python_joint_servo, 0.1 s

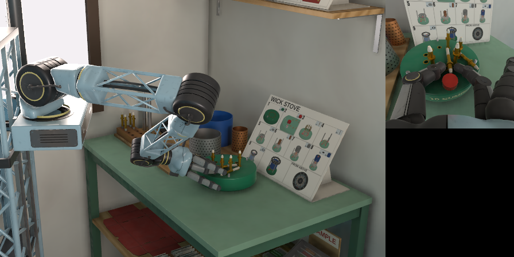R joints 28 86 38 138 -15 -94 40, 608 169 870, 93 20 -32, 21 -98 -1, 18, tips 0 -22 176, 30 124 157, 0 20 178, -30 125 157. Torso joints 610. Base. Camera 386 -1726 1717, 7 94 -34, 100 -8 1
arm.servo_j([0.481, 1.506, 0.658, 2.404, -0.259, -1.648, 0.699])
arm.gripper.move(0.018)
arm.move_thumb(0.000, -0.022, 0.176)
arm.move_index(0.030, 0.124, 0.157)
arm.move_middle(0.000, 0.020, 0.178)
arm.move_ring(-0.030, 0.125, 0.157)
torso.move(0.610)
base.move(0.000, 0.000, 0.000)

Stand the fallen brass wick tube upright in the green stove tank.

arm.servo_j([0.479, 1.506, 0.657, 2.403, -0.254, -1.648, 0.696])
arm.gripper.move(0.017)
arm.move_middle(0.000, 0.019, 0.178)
arm.move_ring(-0.030, 0.124, 0.156)
